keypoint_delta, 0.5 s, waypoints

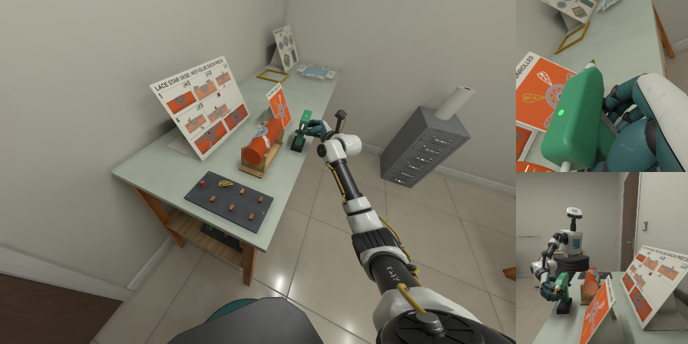R 215 403 637, -79 34 51, 55 4 83, 51, tips 15 7 124, 21 72 126, 4 73 125, -13 70 121, -28 69 109. Base. Camera 502, 5 74 67, 100 -6 0

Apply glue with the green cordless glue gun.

R500450490508501512492499488t500505500i500497499m500500500r500499500l500500500 B500500500
